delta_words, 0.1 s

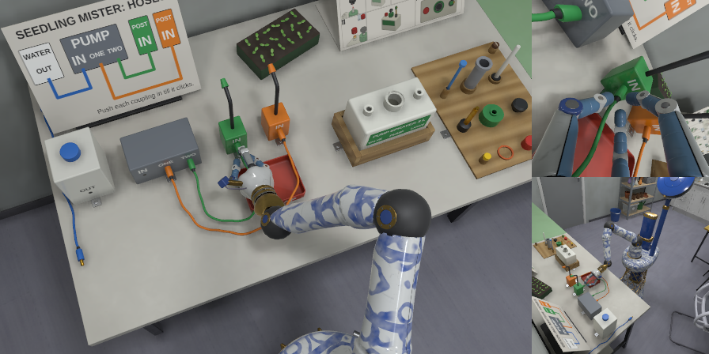R -37 1181 575, -32 43 84, 73 -45 51, 21, tips 0 -19 146, 16 9 146, -16 9 146. Base. Camera 1242, 2 91 40, 100 -2 0

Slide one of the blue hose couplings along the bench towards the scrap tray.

R left 3 up 13 near 5 tipaway 0 open 1t500500500i501500500m499500500
